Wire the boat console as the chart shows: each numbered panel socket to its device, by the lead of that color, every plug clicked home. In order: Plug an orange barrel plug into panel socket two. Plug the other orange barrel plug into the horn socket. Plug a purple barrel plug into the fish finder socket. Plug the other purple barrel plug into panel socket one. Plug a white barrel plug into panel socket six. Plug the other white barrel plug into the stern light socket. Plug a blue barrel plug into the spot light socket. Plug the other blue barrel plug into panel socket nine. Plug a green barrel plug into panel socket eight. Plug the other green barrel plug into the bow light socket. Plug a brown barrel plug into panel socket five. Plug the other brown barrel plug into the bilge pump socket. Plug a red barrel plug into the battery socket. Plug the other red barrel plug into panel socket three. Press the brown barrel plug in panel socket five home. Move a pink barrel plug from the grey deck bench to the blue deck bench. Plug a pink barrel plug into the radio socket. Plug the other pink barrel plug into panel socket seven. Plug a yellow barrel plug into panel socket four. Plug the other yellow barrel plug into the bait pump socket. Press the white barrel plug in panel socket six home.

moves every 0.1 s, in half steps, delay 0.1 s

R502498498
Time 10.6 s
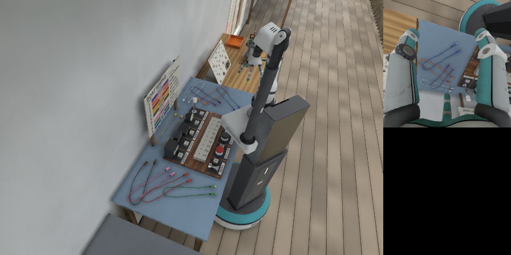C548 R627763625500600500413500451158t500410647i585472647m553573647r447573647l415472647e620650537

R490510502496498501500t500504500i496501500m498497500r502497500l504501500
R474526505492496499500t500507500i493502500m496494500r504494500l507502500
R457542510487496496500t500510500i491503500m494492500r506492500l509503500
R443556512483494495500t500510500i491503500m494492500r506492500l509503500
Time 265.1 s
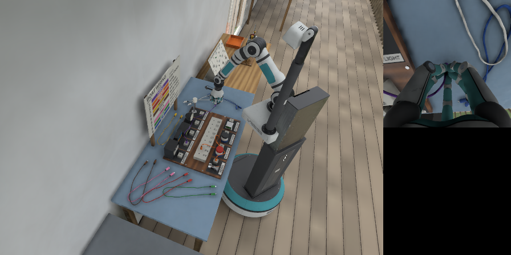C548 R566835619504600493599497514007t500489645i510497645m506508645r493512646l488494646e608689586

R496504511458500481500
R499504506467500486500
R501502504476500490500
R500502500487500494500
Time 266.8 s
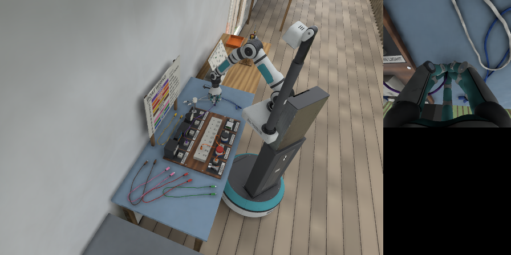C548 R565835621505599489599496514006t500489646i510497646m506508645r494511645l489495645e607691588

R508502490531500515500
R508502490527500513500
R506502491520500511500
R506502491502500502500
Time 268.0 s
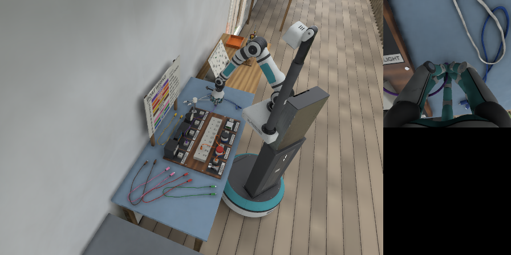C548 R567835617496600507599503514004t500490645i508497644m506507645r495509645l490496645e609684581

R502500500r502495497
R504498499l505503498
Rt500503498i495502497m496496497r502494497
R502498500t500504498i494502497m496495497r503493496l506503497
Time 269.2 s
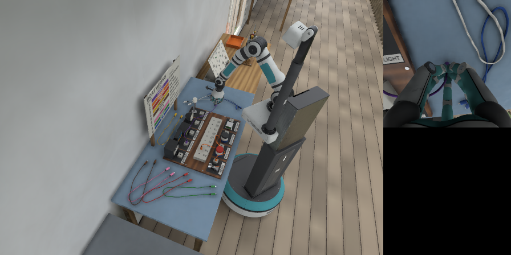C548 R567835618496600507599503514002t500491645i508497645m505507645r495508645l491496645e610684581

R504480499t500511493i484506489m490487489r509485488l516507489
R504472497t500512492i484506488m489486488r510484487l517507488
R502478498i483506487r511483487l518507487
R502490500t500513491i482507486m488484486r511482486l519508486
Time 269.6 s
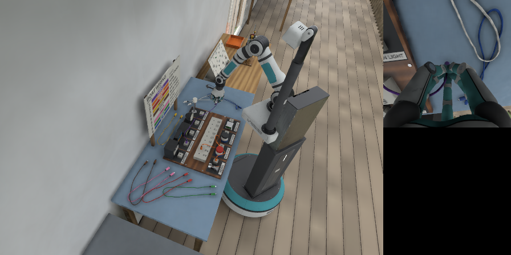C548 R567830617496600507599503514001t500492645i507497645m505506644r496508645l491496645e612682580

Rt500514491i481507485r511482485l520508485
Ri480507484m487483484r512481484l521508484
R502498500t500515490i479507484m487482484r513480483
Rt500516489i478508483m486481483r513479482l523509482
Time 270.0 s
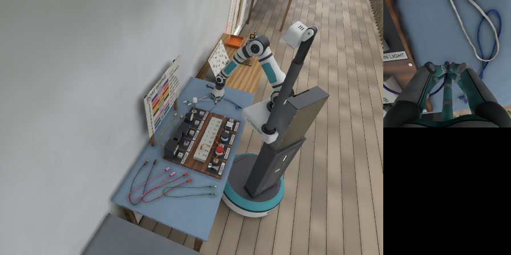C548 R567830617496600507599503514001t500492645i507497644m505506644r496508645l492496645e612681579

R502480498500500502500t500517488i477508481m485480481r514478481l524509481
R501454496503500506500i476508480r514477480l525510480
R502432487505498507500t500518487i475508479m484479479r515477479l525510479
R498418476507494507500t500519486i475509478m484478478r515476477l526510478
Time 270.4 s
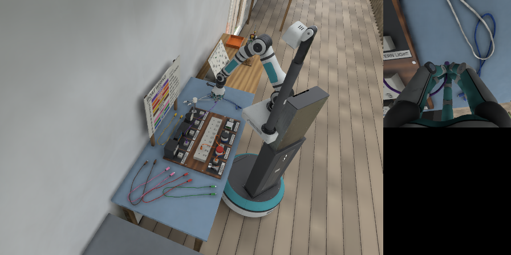C548 R567823617494599508599505514001t500492645i507497644m505506644r497508645l492496645e615678577

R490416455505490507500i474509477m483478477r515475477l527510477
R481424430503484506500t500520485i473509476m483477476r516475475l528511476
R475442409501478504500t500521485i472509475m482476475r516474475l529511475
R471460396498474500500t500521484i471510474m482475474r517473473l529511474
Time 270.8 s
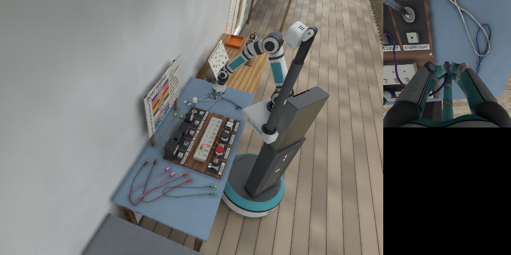C548 R563806605488599511597509524000t500492644i507497644m505506644r497508645l492496645e625667564

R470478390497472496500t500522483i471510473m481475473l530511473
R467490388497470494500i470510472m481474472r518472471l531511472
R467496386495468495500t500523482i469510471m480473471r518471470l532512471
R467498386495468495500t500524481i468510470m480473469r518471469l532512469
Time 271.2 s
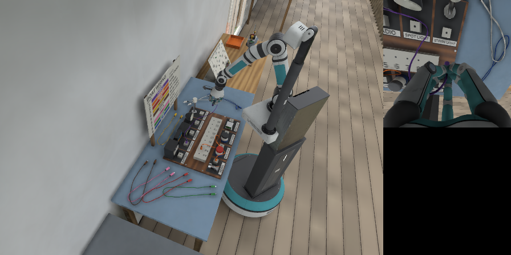C548 R555802577489599507588506547000t500492644i507498644m505506644r497508645l492496645e627664552

R467498386495470495500i468511469m479472468r519470468l533512468
R467498384497470494500t500525480i467511468m479472467r519469467l534512467
R467500384497470496500i466511467m479471466r519469466l534512466
R467500386495470497500t500526479i466511466m478471465r520468465l535513465
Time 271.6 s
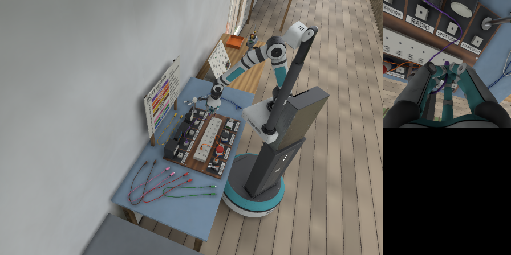C548 R549802555492600504577504564000t500493644i507498644m505506644r497508644l492497644e624664546

R467500386495472497500t500527478i465511464m478470464r520468463l535513464
R467500386498472498500t500527477i464512463m477470462r520467462l536513462
R467500386498474498500
R467500386498474498500
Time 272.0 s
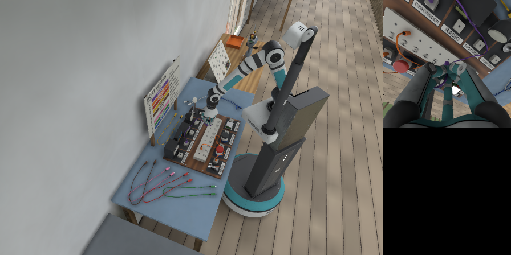C548 R541802530493600502561503579000t500493644i507498644m505506644r498508644l492497644e619667538

R467500386496476501500
R467502386496478501500
R468514394498480500500
R470528404498482498500
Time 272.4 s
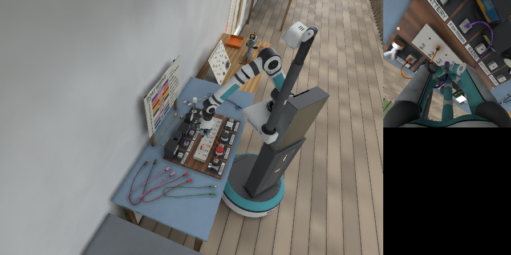C548 R534803504494600499546503589000t500493644i507498644m505506644r498508644l492497644e612672528

R478542425499486496500
R485554450501490496500
R493556473501494494500
R498550490501498494500t500526478i465511464m478470463r520468463l535512463
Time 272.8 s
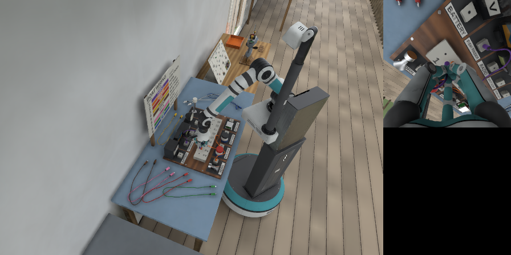C548 R529815489499600500537500593000t500493644i507498644m505506644r498508644l492497644e601683518

R500532498t500522483i470510473m481474472r517472472l530511472
R500512500t500519486i473508477m483477477r514475477l527510477
hold
hold
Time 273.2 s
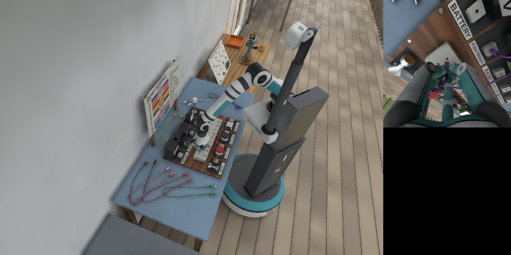C548 R529819489500600500537500593000t500493644i507498644m505506644r498509645l492497645e598686516

hold
hold
R500498502
hold
hold
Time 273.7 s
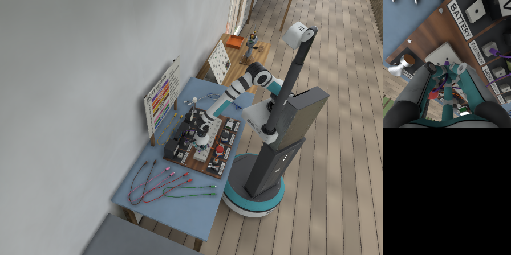C548 R529819489500600500537500593000t500492644i507498644m505506645r498509644l492497645e598686517

R502498502
hold
R502504502
R502514500
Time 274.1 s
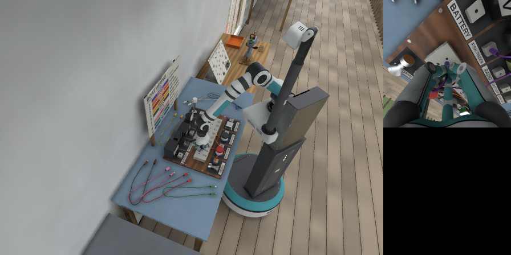C548 R529819489500600500537500593000t500493644i507498644m505506644r498509645l492497645e598686517

R502516500
R502512502
R502508502
R502506502
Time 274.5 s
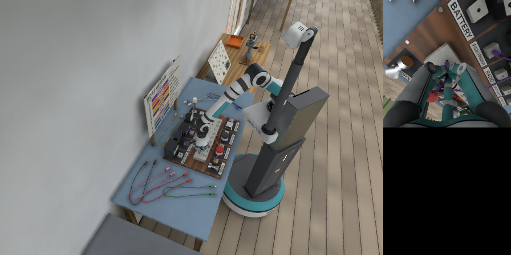C548 R529822489500600500537500593000t500493644i507498644m505506645r498509644l492497645e597688516

R500508502
R498510500
R498514500t500521484i471510473m481475473r516472473l530511473
R498520500t500524481i467511468m479472468r518470468l533512468
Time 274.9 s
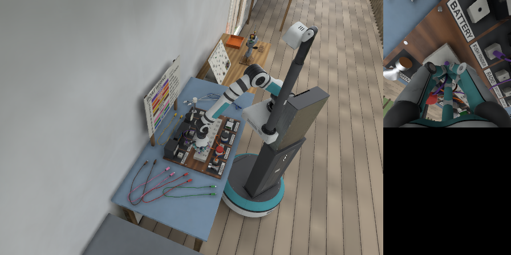C548 R529824489500600500537500593000t500492644i507498644m505506645r498509644l492497645e596689516

R500524500t500527477i464511463m477470463r520467463l536513463
R500524502i464512463m477470462r520467462l536513462
hold
hold
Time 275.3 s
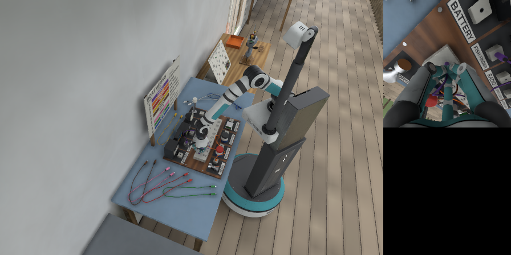C548 R528826488500600500537500593000t500493644i507498644m506506644r498508644l492497644e595690515

R502510502
R503498504m477470463r519467463
R503496504
R502494502t500526478i465512464m477471464r519467464l535513464
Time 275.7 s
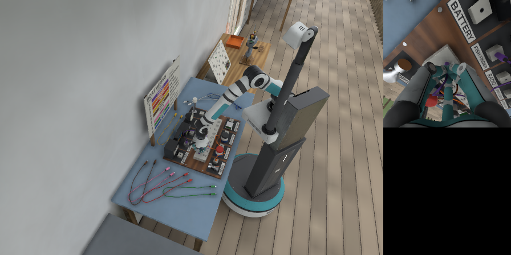C548 R528826488500600500537500593000t500493644i507497644m506505644r498509644l492497644e595690515

Rt500524481i468511469m478473469r517470469l532512469
Rt500522483i469511471m479475471r516471471l531511471
Rt500526478i465512464m477471464r518468464l535513464
R500500502i464512463m476470463r519467463l535513463
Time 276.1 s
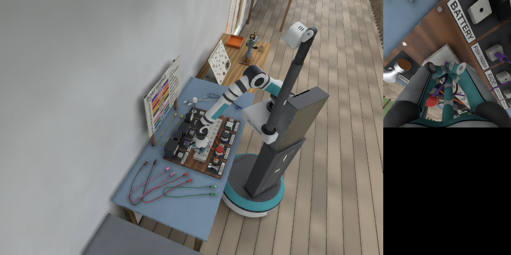C548 R528825488500600500537500593000t500493644i507497644m506505644r499509644l493497644e595690515

R500506502t500527477
Rt500522482i469511470m479474470r516472471l530511471
R502502502t500506494i488505489m490490489r505487489l512505489
R502500502t500490501i508498500m503508500r493505500l492499500
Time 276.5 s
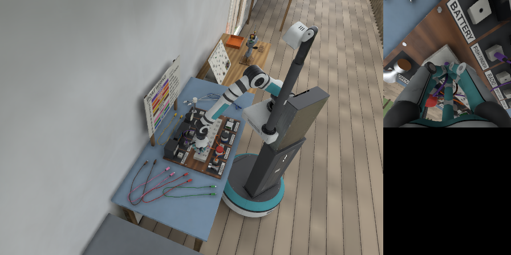C548 R528826489500600500537500593001t500492644i507496644m507505644r499509644l493496644e595690515

R502498502t500486503i513497503m506512503r489510503l487497503
R502494502i514497504m508514504r488510504l486497504
R502492502i508498503m505508503r493506503l491497503
R502490502m502502501r497501501l497499501
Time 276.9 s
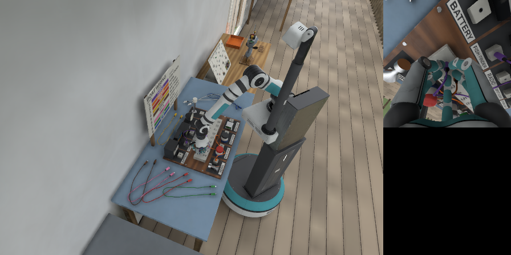C548 R528825489500600500537500593026t500479647i519494647m512517647r488517646l480494647e595690515

R502490500
R502484500l501500500
R502476502
R502466502
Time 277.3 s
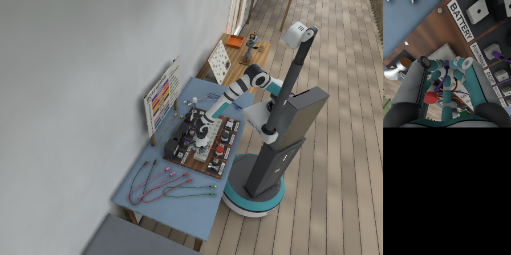C548 R528822488500600500537500593028t500478647i520494647m513517647r487517647l479493647e596688516

R502456502
R502450502
R502446502
R502462500
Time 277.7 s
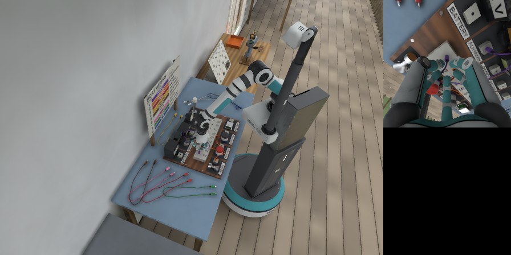C548 R529811489499600500537500593028t500478647i520494647m513517647r487517647l479493647e602682518

R502484500
hold
hold
hold
B502495500
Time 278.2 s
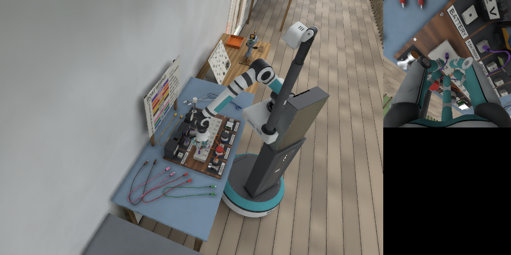C548 R529809488500600500537500593028t500478647i520494647m513517647r487517647l479493647e602682518

B508484500
B514470500
B519459500
R503496508 B522452500
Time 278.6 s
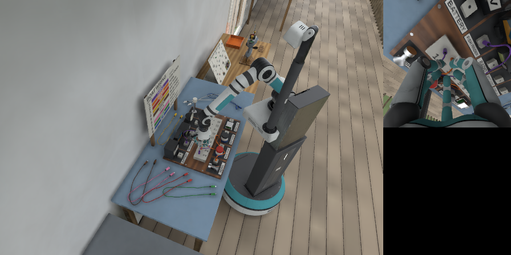C548 R534810496500600501537500593028t500478647i520494647m513517647r487517647l479493647e610681529

B523450500
B522453500
B518461500
B513473500
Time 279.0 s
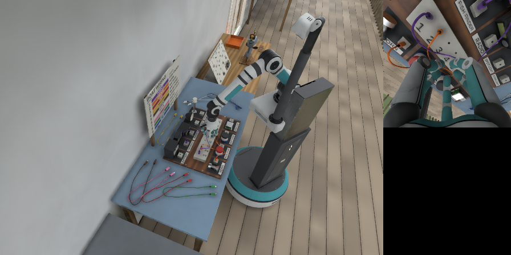C548 R547809514500600500537500593028t500478647i520494647m513517647r487517647l479493647e620682543

B506487500
hold
hold
hold
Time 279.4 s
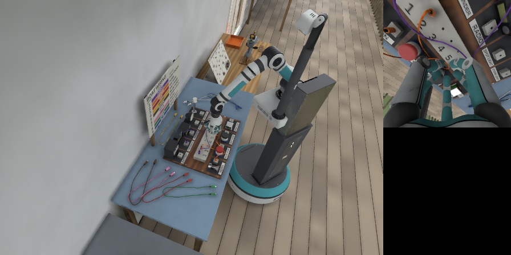C548 R551810520500600500537500593028t500478647i520494647m513517647r487517647l479493647e625682549

hold
hold
hold
hold
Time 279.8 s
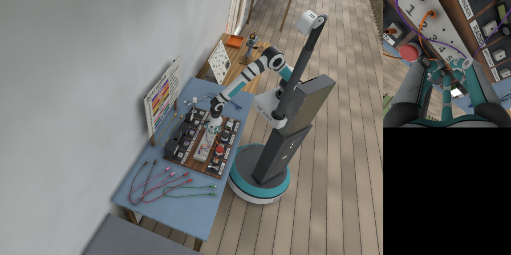C548 R551809520500600500537500593028t500478647i520494647m513517647r487517647l479493647e625682550

R501472504498498502500
R500444510495498507500
R497428529489494508500
R491426552487490508500
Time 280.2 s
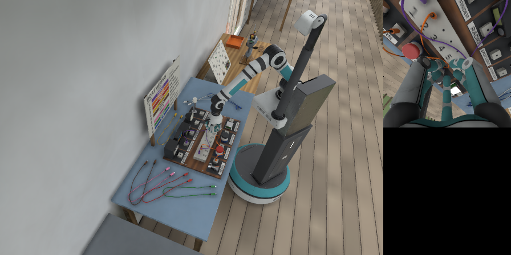C548 R551804521497600499536502593028t500478647i520494647m513517647r487517647l479493647e628678552

R481440583485488507500
R475460606483488505500
R471478619483488505500
R472490623483486507500
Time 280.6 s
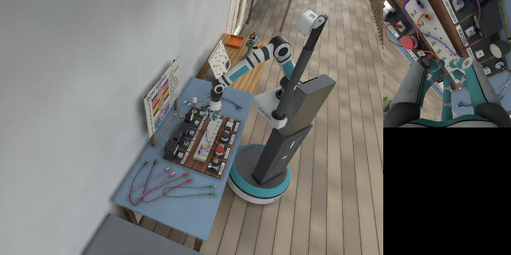C548 R547791537492599486528515595028t500478647i520494647m513517647r487517647l479493647e635671563

R472498623484484511500
R473500621482484515500
R475500618483482519500
R475500616488480525500
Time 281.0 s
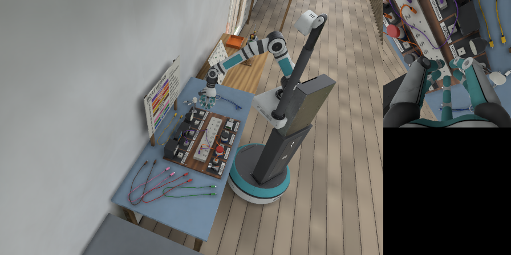C548 R540790564487595472515530594028t500478647i520494647m513517647r487517647l479493647e632672576

R474502615491482528500
R476504614492482532500
R476510614496482535500
R476518614500482535500
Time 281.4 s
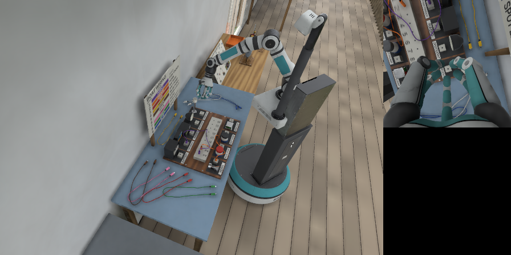C548 R532791592471587460492540591028t500478647i520494647m513517647r487517647l479493647e629677592

R476530612503484536500
R477544608505484536500
R481564597506484533500
R483582582508486531500
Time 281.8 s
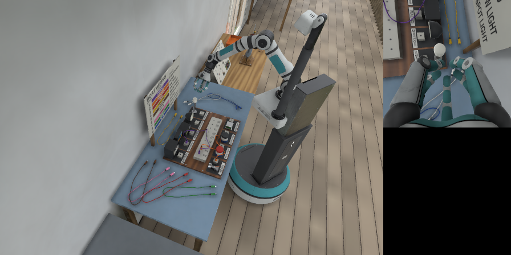C548 R526799617455578456470533589028t500478647i520494647m513517647r487517647l479493647e623689607

R489596561507486527500
R493600540506488521500
R498594521505490515500
R500582510504494509500
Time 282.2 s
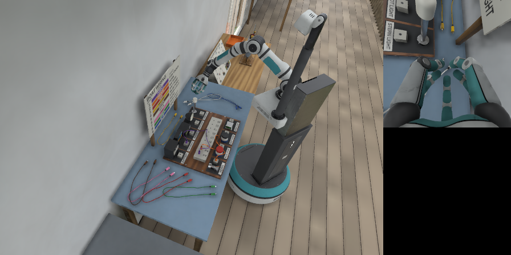C548 R523817629447571454457524587028t500478647i520494647m513517647r487517647l479493647e618702616

R501566504501498504500
R502548502500500500500
R504526499
hold
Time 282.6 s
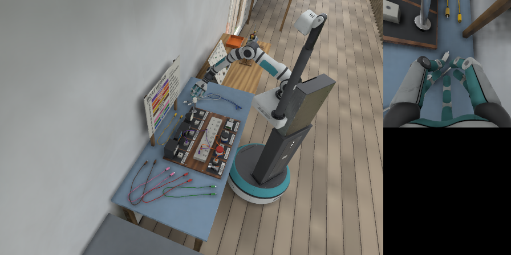C548 R522833630445569453454522586028t500478647i520494647m513517647r487517647l479493647e614715620

hold
hold
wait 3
R504496497
hold
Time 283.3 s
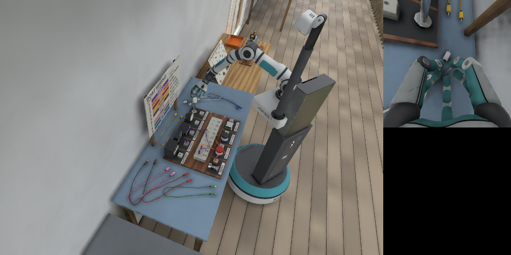C548 R522834630445569453454522586028t500478647i520494647m513517647r487517647l479493647e614715620

hold
hold
R489502486500504500500
R479508471500508500500
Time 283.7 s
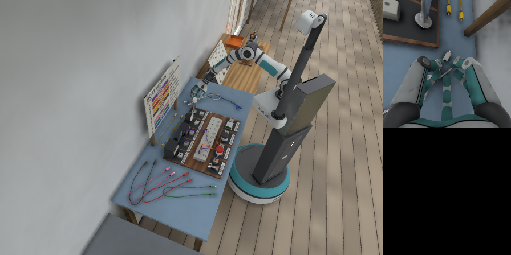C548 R521834629445569454455522587028t500478647i520494647m513517647r487517647l479493647e613715619

R473514464
R476518468
R484518481
R494516491t500502500i497501500m498498500r501499500l502501500
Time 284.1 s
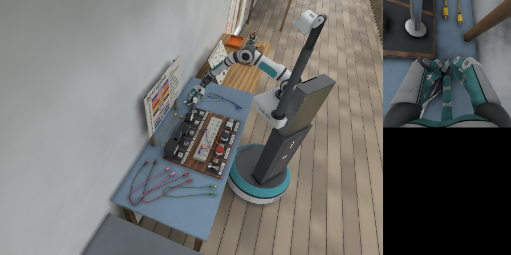C548 R516838623444570455457522588028t500478647i520494647m513517647r487517647l479493647e610718616

R500510498t500506500i494502500m496496500r504496500l505502500
R502508498m496495500r505493500l506502500
Rt500506499i494502499m496495499r503496500l506502499
R504502497t500506499i494502499m496495499r502495499l506502499
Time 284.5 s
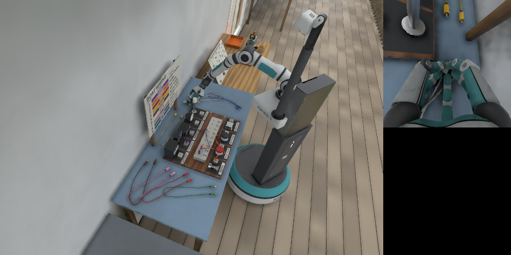C548 R516840623444570455457522588015t500484647i515495647m509513647r492513647l485494647e609720616

R504500499t500503499i496501498m497497498r501497498l504502498
Rt500505498i492502496m495493496r504492496l508504496
R504498501t500505498i492502496l509504495
Rt500504497i493502496m495494496r504492496
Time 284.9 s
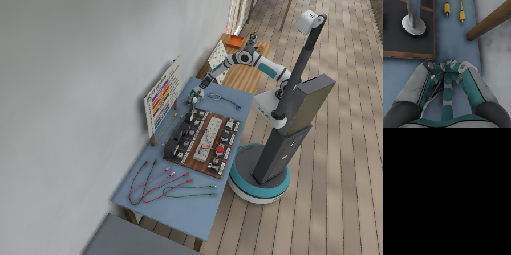C548 R516841623444570455457522588007t500489646i510497645m507509645r494510646l489495646e609720616

Rt500504498i493502496
Rm496494496l507504496
Rt500498501i501500501m500501501r498501501l498501501
Rt500499500r499499500l500502499
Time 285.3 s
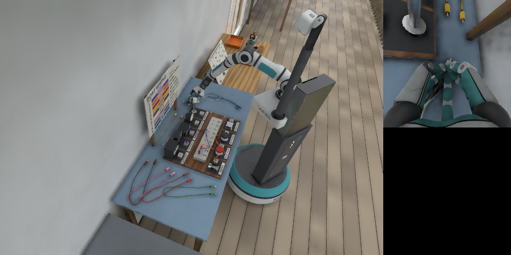C548 R516841623444570455457522588007t500488646i510497646m507509646r494510646l488495646e609720616

Rt500503498i495502497m497496497r502495497l505503497
R504498499t500505497i492503495m495493495r504492495l508504495
Rt500505498r504493496l508504496
hold
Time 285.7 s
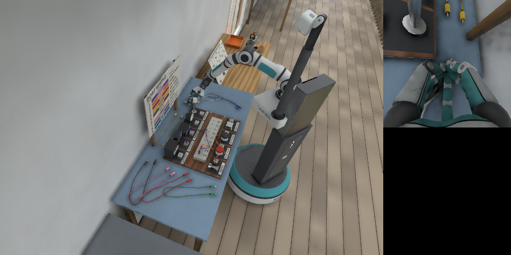C548 R516841623444570455457522588006t500489645i510497645m507509645r494510646l489495646e609720616

hold
hold
Rt500499501i501500501m500501501r498500501l498501501
Rt500501500i499500499m499499499r500497499l502502499
Rt500504498i494502496m496494496r503493496l507503496
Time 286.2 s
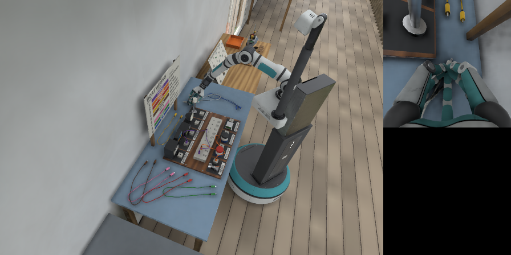C548 R516841623444570455457522588008t500488646i511497646m507510646r494511646l488495647e609720616

Rt500505497i492503495m495493495r504492495l509504495
Ri493502496m495494496
R502494500
R502492500t500504498
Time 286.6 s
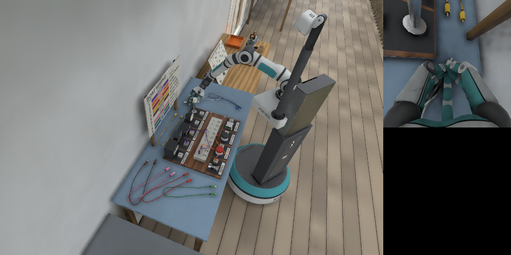C548 R516841623444570455457522588006t500489645i510497645m506509645r494510646l489495646e609720616

R502486500
R502482500502498500500
R501474504515486493500
R498470511534470488500
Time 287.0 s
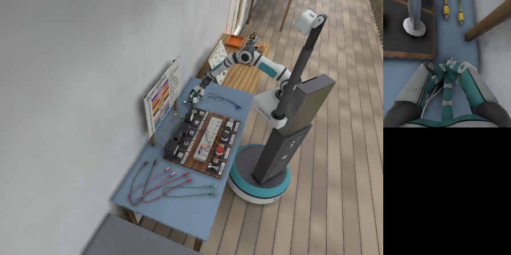C548 R516838623444570455457521588006t500489646i510497645m506509645r494510646l489495646e610718616

R494468513544464484500
R494472513546466483500
R496476513548468485500t500502499i497501499m498498499r501496498l504503498
R500480512550468485500
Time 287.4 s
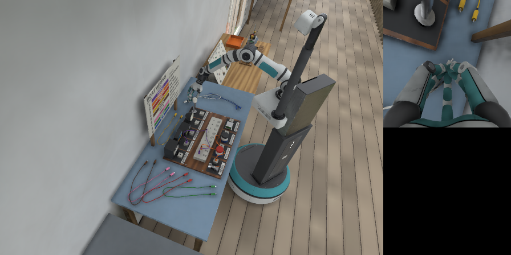C548 R515833626462586467438503578006t500489646i510497645m506509645r494510646l489495646e609713611

R500482510550468487500t500501499l503503498
R501484508550468487500t500499501i501500501m501500501r498500501l499501500
R503488508550468487500t500501500i499501499m499498499r500497499l503502498
R503492508551466489500t500502499i497502498m498496498r502496498l505503498
